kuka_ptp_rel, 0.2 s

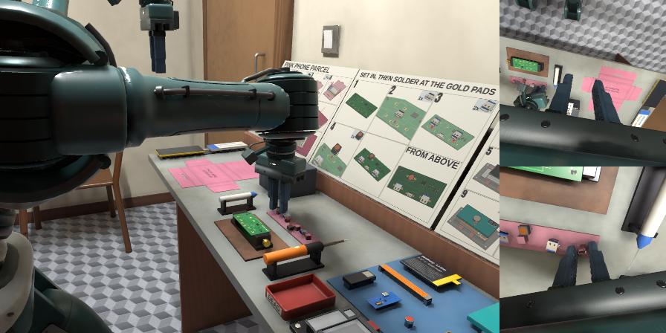R joints 87 -6 -104 59 -86 77 -138, 499 81 26, 1 0 -100, -39 92 -1, 18. L joints -8 127 46 128 -41 90 -124, 270 226 328, 0 0 -100, 0 100 0, 29. Torso joints 349. Base. Camera 94 -622 388, 40 86 -32, 91 -42 2

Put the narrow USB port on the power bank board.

R: PTP_REL {A1 1.53, A2 1.03, A3 0.66, A4 2.36, A5 0.11, A6 0.33, A7 1.20}
